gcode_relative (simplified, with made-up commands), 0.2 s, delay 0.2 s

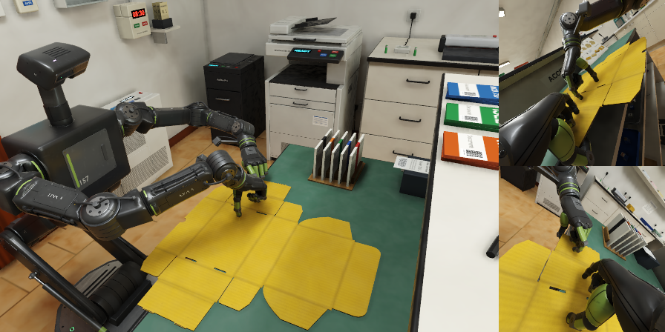R 563 127 816, 0 0 -100, 27 96 0, 48, tips 15 4 123, 15 89 124, 6 44 74, -10 40 66, -22 39 60. L 518 248 793, 29 -36 -89, -56 68 -46, 31, tips 16 -16 107, 16 -79 107, 6 -44 74, -10 -41 66, -21 -39 60. Base. Camera 951 -610 1460, -39 76 -52, 90 43 -5

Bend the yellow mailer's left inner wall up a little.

T1 G91 G1 X0.0 Y0.0 Z0.0 A0.0 B0.0 C0.0 S48.5
T1 M100 (index) 0.1 1.0 -0.1
T2 G91 G1 X3.0 Y-1.4 Z20.0 A-0.9 B-0.9 C3.0 S30.7
